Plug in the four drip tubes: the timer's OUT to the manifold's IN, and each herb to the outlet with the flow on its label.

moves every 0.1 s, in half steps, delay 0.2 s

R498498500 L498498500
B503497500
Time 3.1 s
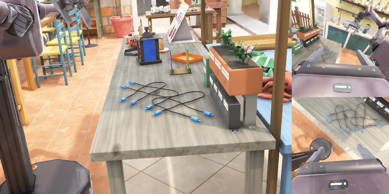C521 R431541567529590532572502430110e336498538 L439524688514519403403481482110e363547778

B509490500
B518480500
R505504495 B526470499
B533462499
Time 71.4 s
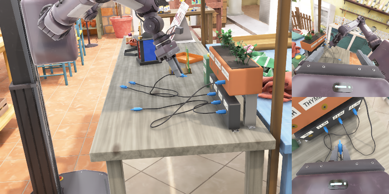C521 R524596559542589481458500409013e460505516 L487524651514519403403481482110e411547742

R552492481497464491500e482550462
R549494486499466492500e486542473
R546496492499470494500
R543496495499478494500
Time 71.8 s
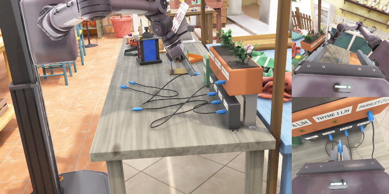C521 R536594555550586492485500401013e455517505 L487524651514519403403481482110e411547742

R537496498501486496500
R520496500500494498500
hold
hold
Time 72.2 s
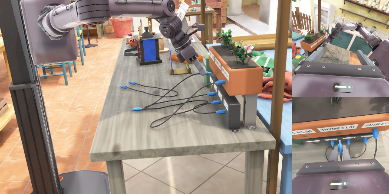C521 R545594553553585500499500400013e454520504 L488524651514519403403481482110e411547742

hold
R498498500
hold
hold
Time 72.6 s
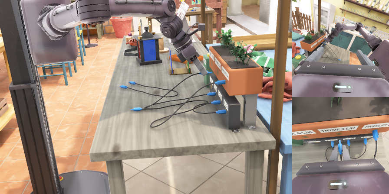C521 R545594553554584500499500400013e454520504 L487524651514519403403481482110e411547742

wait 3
R496498501
R495498503
hold
hold
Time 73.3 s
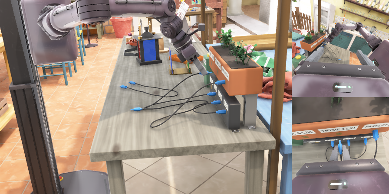C521 R545594554554584500499500400013e454520504 L487524651514519403403481482110e411547742

hold
R510498500
R520498501
R522498502
R518498501
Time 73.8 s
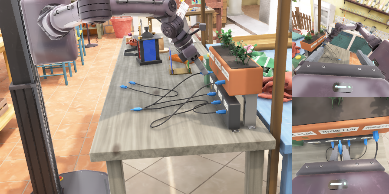C521 R546594554553585500499500400013e455520504 L487524651514519403403481482110e411547742

R514498500e514508511
R514498500e513512508
R519498497
R526494501
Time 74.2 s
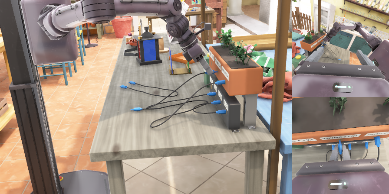C521 R551594554553585499499500400013e458521507 L487524651514519403403481482110e411547742

R532494502
R536492502
R536492500
hold
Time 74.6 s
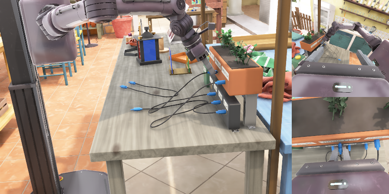C521 R553594554551586499499500400013e460521509 L486524651514519403403482483110e411547742

hold
hold
R510496502
R496498501
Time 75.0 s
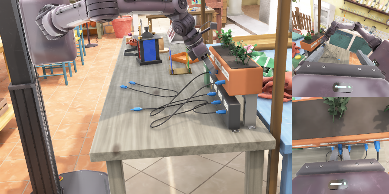C521 R554594554550587499499499400013e462520510 L487524651514519403403482483110e411547742

R491498503
hold
hold
hold
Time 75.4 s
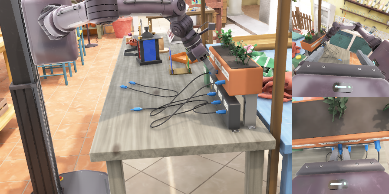C521 R554594554553585499499500400013e460521508 L488524651514519403403481482110e411547742

R496496501500500500500 B500500500
hold
hold
hold
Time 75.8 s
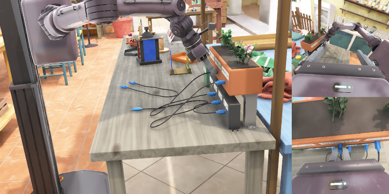C521 R554594554553585499499500400013e460521508 L488524651514519403403481482110e411547742

R496498501
hold
hold
hold
R496498499500500500521
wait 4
